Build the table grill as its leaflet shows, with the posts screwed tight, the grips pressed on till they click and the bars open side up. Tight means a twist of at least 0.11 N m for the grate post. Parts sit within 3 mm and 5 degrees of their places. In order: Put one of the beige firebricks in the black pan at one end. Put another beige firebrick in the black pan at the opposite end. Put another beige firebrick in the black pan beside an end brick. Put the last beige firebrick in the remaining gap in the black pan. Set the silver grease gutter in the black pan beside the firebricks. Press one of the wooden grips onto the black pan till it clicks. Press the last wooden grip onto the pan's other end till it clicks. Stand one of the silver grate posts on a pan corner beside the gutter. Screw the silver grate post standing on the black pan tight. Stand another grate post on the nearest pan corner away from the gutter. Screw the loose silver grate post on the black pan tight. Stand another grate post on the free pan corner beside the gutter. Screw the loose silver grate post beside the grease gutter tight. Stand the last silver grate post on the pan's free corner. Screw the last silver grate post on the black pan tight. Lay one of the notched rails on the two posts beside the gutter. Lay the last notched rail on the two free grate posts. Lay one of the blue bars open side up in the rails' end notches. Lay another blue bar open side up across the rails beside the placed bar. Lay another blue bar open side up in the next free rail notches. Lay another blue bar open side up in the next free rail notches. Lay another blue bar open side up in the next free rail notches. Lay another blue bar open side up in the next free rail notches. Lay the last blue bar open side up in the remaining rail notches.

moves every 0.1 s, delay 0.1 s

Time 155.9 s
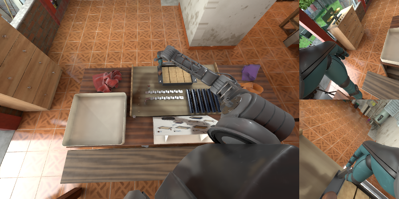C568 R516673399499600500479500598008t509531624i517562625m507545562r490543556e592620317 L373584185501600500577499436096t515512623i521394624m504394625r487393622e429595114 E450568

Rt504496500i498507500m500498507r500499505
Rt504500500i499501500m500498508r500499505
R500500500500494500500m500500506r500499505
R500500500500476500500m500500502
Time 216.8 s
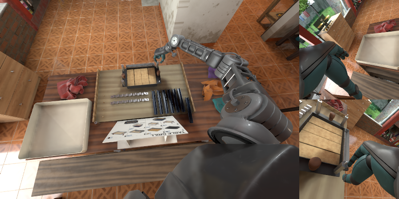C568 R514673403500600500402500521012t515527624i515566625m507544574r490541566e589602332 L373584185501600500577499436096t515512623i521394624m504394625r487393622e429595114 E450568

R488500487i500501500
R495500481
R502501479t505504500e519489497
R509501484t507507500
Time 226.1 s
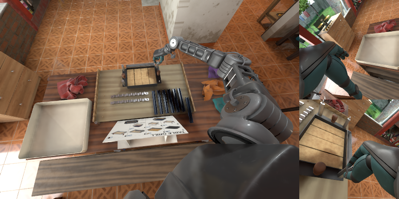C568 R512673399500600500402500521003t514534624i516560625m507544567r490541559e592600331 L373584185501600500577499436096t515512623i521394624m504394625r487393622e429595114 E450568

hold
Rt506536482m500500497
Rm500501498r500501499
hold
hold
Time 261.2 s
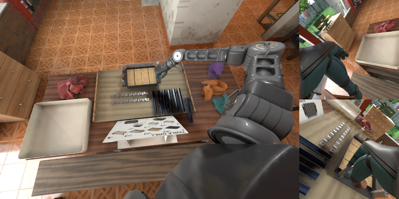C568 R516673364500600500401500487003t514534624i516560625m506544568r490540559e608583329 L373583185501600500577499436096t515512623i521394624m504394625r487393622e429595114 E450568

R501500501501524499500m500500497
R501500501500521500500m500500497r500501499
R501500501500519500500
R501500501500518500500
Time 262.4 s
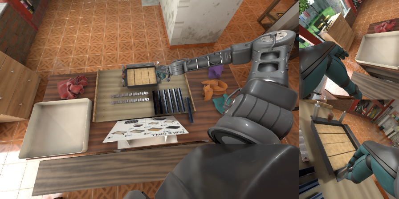C568 R516673363500600499433500574004t511533624i516560625m506546563r489543555e608575330 L373583185501600500577499436096t515512623i521394624m504394625r487393622e429595114 E450568

R503500502500513499500t512535482
R503500502500511499500
R503500502500510499500t514536482
R503500502500510499500
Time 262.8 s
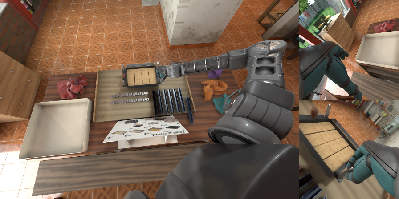C568 R516673363499600500453500588004t509533623i516559625m506545563r489543555e609583329 L373583185501600500577499436096t515512623i521394624m504394625r487393622e429595114 E450568

R503500501500511499500
R503500501500511499500t515536482
R503500501500510499500
R501500500500500500500
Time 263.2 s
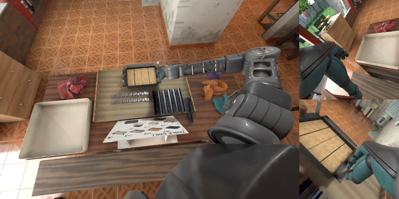C568 R516673363499600500464500593004t509533623i517559625m506545563r489543555e608588327 L373583185501600500577499436096t515512623i521394624m504394625r487393622e429595114 E450568

Rt517536482i506467482
hold
hold
Rt518537481
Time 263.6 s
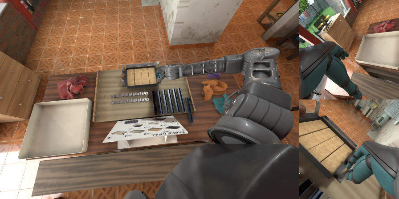C568 R516673363499600500464499593004t509533623i517559625m506545563r489543555e608588327 L373583185501600500577499436096t515512623i521394624m504394625r487393622e429595114 E450568

hold
Re501505497
Re504513492
Rt519537481e505519488
Re505523485
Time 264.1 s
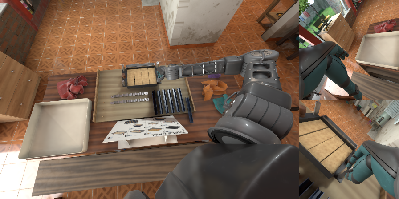C568 R516673363499600500464499593004t509533623i517559625m506545563r489543555e610592324 L373584185501600500577499436096t515512623i521394624m504394625r487393622e429595114 E450568

Re505527482
Rt520537480e504529480
Re502523483
hold
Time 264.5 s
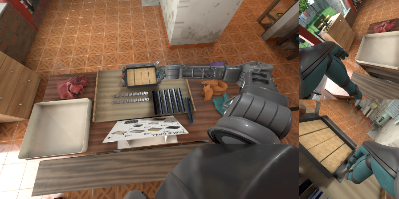C568 R516673364499600500464499593004t510533624i517559625m506545563r489543555e611601318 L373583185501600500577499436096t515512623i521394624m504394625r487393622e429595114 E450568

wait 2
Rt512522492i502481492
Rt501502500i500498500
Rt500498500i500502500
Rt501497500i500504500
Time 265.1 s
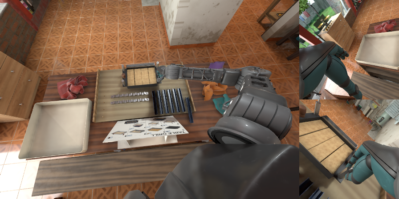C568 R516673364499600500464499593006t508531624i517560626m506545563r489543555e611603317 L373584185501600500577499436096t515512623i521394624m504394625r487393622e429595114 E450568

R501501499t503492500i500509500m500500502r500499502
Rt505491500i499509499m500498504r500499505
R500500500t504495500m500500506r501499505
Rt503499501i499501500m500500506r501499505
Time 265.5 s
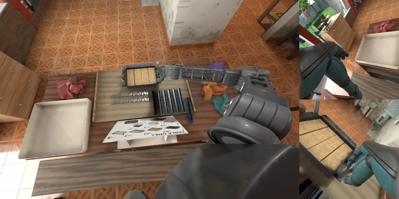C568 R516673363499600500464499593018t513523624i516570625m506544566r489542559e611604316 L373584185501600500577499436096t515512623i521394624m504394625r487393622e429595114 E450568

R500494500m500500506r500499505
R500482500t501501500m500499505r500499505
R500471500t501501500
R500465500
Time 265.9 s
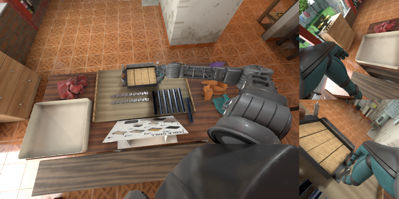C568 R516668364499600500464499593018t514524624i516570626m506544573r490540565e612602317 L373584185501600500577499436096t515512623i521394624m504394625r487393622e429595114 E450568

R499463500m500500501
R499462500
R500464500
R500471500
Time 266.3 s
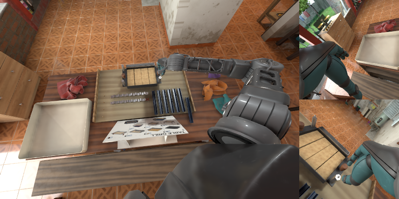C568 R516652364499600501464499593017t515524624i516570626m506544574r490540566e614594319 L373584185501600500577499436096t515512623i521394624m504394625r487393622e429595114 E450568

R500480500
hold
R500498500
hold
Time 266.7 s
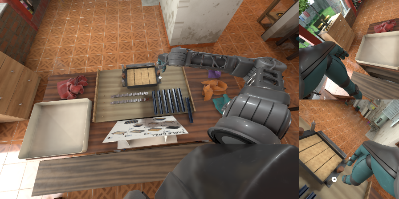C568 R516645364499600500464499593017t515524624i516570626m506544574r490540566e615593320 L373584185501600500577499436096t515512623i521394624m504394625r487393622e429595114 E450568

hold
B500500498
B501501489
B503503477
B504505464
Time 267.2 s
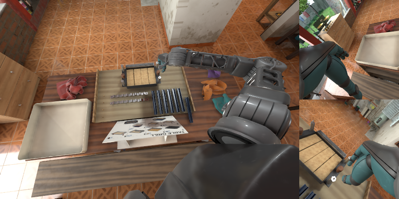C568 R516645364500600500464499593017t515524624i516570626m506544574r490540566e614593320 L373584185501600500577499436096t515512623i521394624m504394625r487393622e429595114 E450568

B505506452
B506507442
B507508435
B507509430
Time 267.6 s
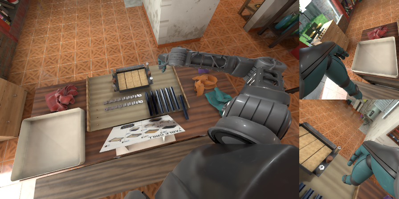C568 R516645364499600500464499593017t515524624i516570626m506544574r490540566e617593317 L373584185501600499577499436096t515512623i521394624m504394625r487393622e426595117 E450568

B506511426
B506511425
B506511426
B504510430
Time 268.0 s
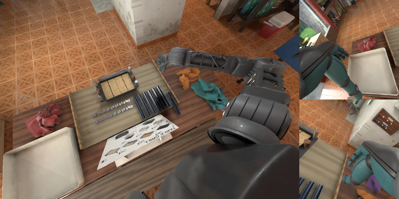C568 R516645364499600500464499593017t515524624i516570626m506544574r490540566e617593317 L373584185501600499577499436096t515512623i521394624m504394625r487393622e426594117 E450568

B503510437
B503509445
B502507455
B501505466
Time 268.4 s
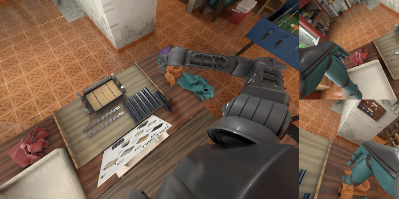C568 R516645364499600500464499593017t515524624i516570626m506544574r490540566e616593318 L373583185501600499577499436096t515512623i521394624m504394625r487393622e427594115 E450568

B501503479
hold
hold
hold
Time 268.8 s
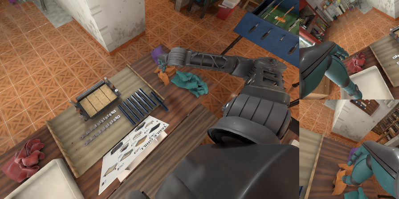C568 R516645364499600500464499593017t515524624i516570626m506544574r490540566e615593320 L373584185501600499577499436096t515512623i521394624m504394625r487393622e429595114 E450568

hold
hold
hold
R500502500 L500502500
R500507500e500508500 L500507500e500507500
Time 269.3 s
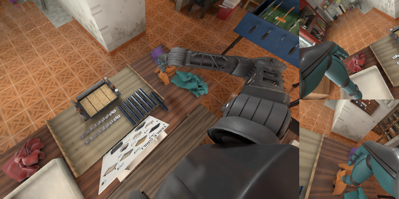C568 R516645364500600500464499593017t515524624i516570626m506544574r490540566e615593320 L373584185501600500577499436096t515512623i521394624m504394625r487393622e429595114 E450568

R500515500e500516500 L500515500e500515500
R500522500e500521500 L500522500e500522500
R500526500e500522500 L500526500e502525501
R500524500e500521500 L500524500e501523500
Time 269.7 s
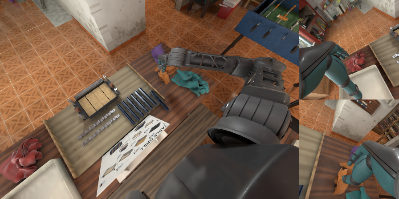C568 R516646364500600500464499593017t515524624i516570626m506544574r490540566e614594320 L373585185501600500577499436096t515512623i521394624m504394625r487393622e429597114 E450568

R500521500e500521500 L500521500e500521500
R500520500e500521500 L500520500e500521500
R500521500e500521500 L500521500e500521500
R500521500e500521500 L500521500e500521500
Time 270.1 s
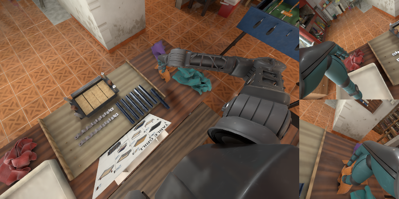C568 R516646364499600500464499593017t515524624i516570626m506544574r490540566e614593320 L373585185501600500577499436096t515512623i521394624m504394625r487393622e430596114 E450568

R500519500e500521500 L500519500e499520500
R500514500e501519500 L500514500e498515499
Re501511500
R500501500 L500501500
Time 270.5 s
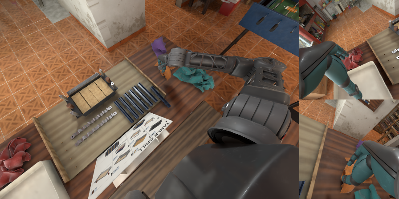C568 R516645364499600500464499593017t515524624i516570626m506544574r490540566e614593320 L373584185501600500577499436096t515512623i521394624m504394625r487393622e429595114 E450568

hold
hold
hold
hold
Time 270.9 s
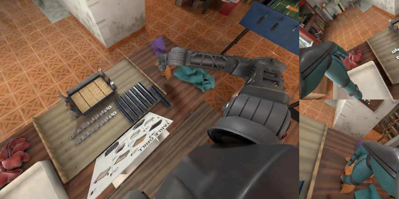C568 R516645364500600500464499593017t515524624i516570626m506544574r490540566e615593320 L373584185501600500577499436096t515512623i521394624m504394625r487393622e429595114 E450568

Li499500500m500505500r500501500
Li497500500m500529496r500518501
Li496500500m501553477r500547490
Li495500500m502551460r502562461
Lm502529456r503542450
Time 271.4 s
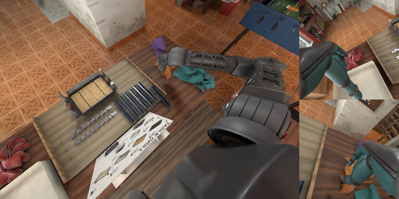C568 R516645364500600500464499593017t515524624i516570626m506544574r490540566e615593320 L373584185501600500577499436080t515512623i518395624m505438611r487430617e429595114 E450568

Lm501510473r502516458
hold
Lm500501497
hold
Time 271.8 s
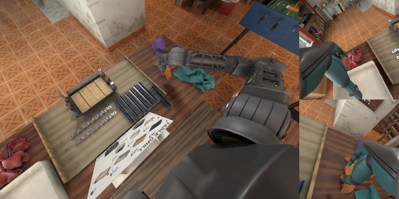C568 R516645364499600500464499593017t515524624i516570626m506544574r490540566e615593320 L373584185501600500577499436072t515512623i515395624m506457575r490460567e429595114 E450568

hold
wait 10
R492494494499499501500t500498500i499502500 L502505510t500497501i500506501
R481490487499498503500 L504511521t500488502i500517502
R471495481498497504500 L506520530502501499500t500489501i500516501
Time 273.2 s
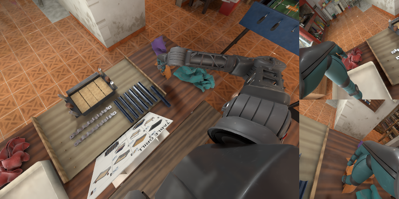C568 R513643362498600500463500593019t515523624i515571626m506544574r490540566e614592320 L373585188501600499577499436068t515511624i515399625m506457575r490460566e429594114 E450568

R465504475497496505500 L506529533503502497500t500488500i500513500
R461508473496495505500 L507535536504502497500t500491500i500512500
R458509471496495506500 L507537537504502498500t500489500i500513500
R457508470496495506500 L507538538503502498500t500488500i500512500
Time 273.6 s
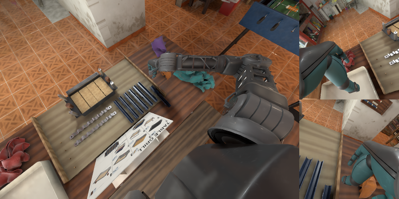C568 R498645351492600495458501591020t515522624i515572626m506544574r490540566e606595326 L376598203504600503575499434042t515495625i515419625m506457575r490460566e428594115 E450568

R457508470496495506500 L507538538503502497500t500490500i500505500
R457508471496495506500 L507538538504502497500t500490500i500504500
R458509470496495506500 L507539538504502498500t499500500i500501500
R458509470497495506500 L508539538504502498500t500494499i501511498m500500499r500500499
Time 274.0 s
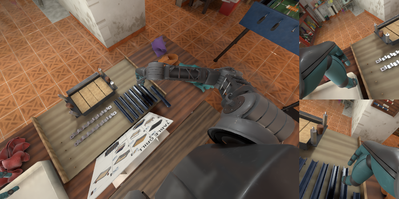C568 R479648337484598488451503587020t515522624i515572626m506544574r490540566e592613324 L379615219509599507573498432025t515482625i515427625m506457574r490460566e425597119 E450568

R458508471497495506500 L508538538503501498500t500497500i500501500m500499500r500500499
R458508471496495506500 L507538538503501498500t500495500r500500501
R458508471496495507500 L507539538503502498500t501489498i501508498m500500499r500500499
R458509471496495507500 L507539537503502498500t500499500i500499500m500501500r500500501
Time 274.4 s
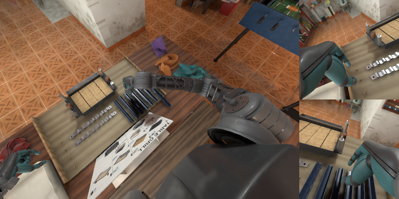C568 R460651323477595481444503583020t515522624i515572626m506544574r490540566e576625319 L383632236512599511572499430020t515478624i515430625m506456574r490460566e424608130 E450568

R459509471497495506500e469513489 L507538537503502498500
R459508471497495506500 L507539538504502498500m500500501r500500501
R458508471496495506500 L507538537504501497500
R458509470496495506500 L507535531503501498500
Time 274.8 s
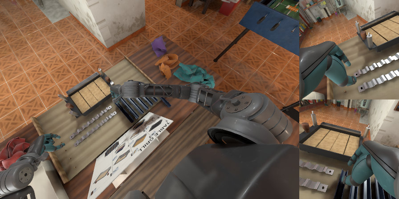C568 R441655310470592474438502578020t515522624i515572626m506544574r490540566e562631313 L386649253517597515570499428020t515478624i516429625m506457574r490460567e426619143 E450568

R458509471497495506500 L505529526503501499500
R463511475497496506500 L504525520
R471514479497497505500 L503521515
R483518488e490502493 L502513508500500500500
